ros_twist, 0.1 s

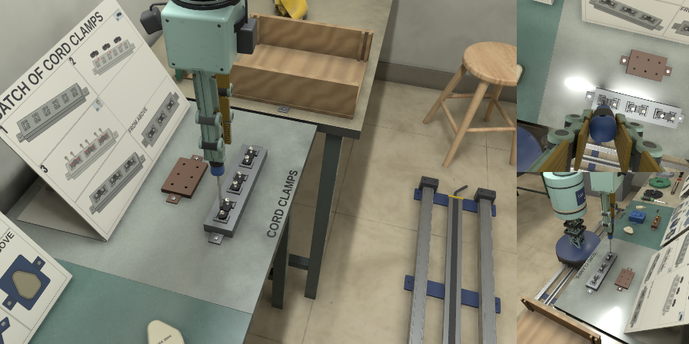R 623 -499 218, 0 0 -100, 10 -99 0, 32. Camera 394 28 726, 21 -67 -71, -96 -29 0

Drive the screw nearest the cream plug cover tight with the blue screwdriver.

twist: {linear: {x: 0.001, y: -0.004, z: -0.003}, angular: {x: 0.01, y: 0.00, z: 1.56}}
gripper: {position: 0.000}
